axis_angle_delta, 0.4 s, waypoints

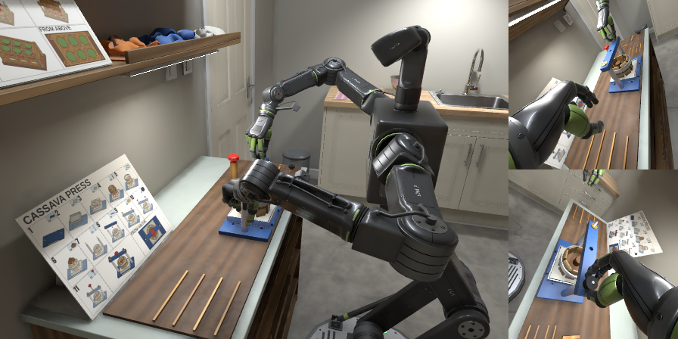R 463 -108 217, -1 1 -100, 28 96 1, 18, tips 11 26 124, 27 59 126, 4 60 125, -10 43 56, -22 42 51. L 391 333 238, 15 -22 -97, -56 79 -26, 35, tips 15 -22 124, 24 -72 125, 6 -72 125, -10 -40 66, -21 -39 60. Base. Camera 164 1076 699, 24 -88 -40, -96 -27 0

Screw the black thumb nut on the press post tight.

right position: -0.1 -0.1 0.1; rotation: 0.01 0.00 -1.00 25.4; gripper: 0.3; thumb: 1.2 3.0 -1.1; index: -0.7 -2.0 -0.9; middle: 0.1 -1.6 -0.8; ring: 0.0 0.0 0.0; little: 0.1 0.0 0.1
left position: 0.0 0.0 0.0; gripper: 3.6; thumb: 0.0 0.0 0.0; index: 0.0 -0.1 0.0; ring: 0.0 0.0 0.0; little: 0.1 0.0 -0.1
base: 0.0 0.0 0.0
